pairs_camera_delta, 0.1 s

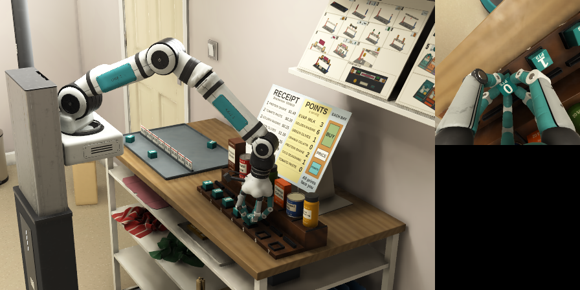R 110 225 2049, -15 89 42, 88 -8 47, 29, tips 0 -23 147, 21 -8 146, 12 18 146, -13 18 146, -20 -7 146. Base. Camera 1003, 0 -93 -36

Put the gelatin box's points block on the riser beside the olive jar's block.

position x=+0 y=+5 z=+3 rotation rx=+0.0 ry=+0.1 rz=-0.1 grip=-15 thumb thumb_x=-1 thumb_y=+9 thumb_z=-4 index index_x=-10 index_y=+1 index_z=-5 middle middle_x=+1 middle_y=-8 middle_z=-3 ring ring_x=-1 ring_y=-5 ring_z=-2 little little_x=+8 little_y=+1 little_z=-4 | base forward=+0 left=+0 turn_left=+0.0
